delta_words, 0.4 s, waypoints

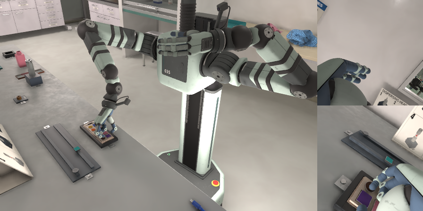R -212 650 832, 23 94 -25, -75 1 -67, 18, tips 14 17 91, 14 60 92, 5 37 57, -8 35 50. L 26 192 667, -93 4 36, 36 2 93, 81, tips 13 10 103, 18 -89 104, 3 -89 105, -11 -90 102. Base. Camera 670, 0 52 86, 100 0 0

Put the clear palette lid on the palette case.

R left 4 up 39 away 6 tipaway 1 open 24t499482511i499517509m500500504r500499504 L right 0 tipaway 0
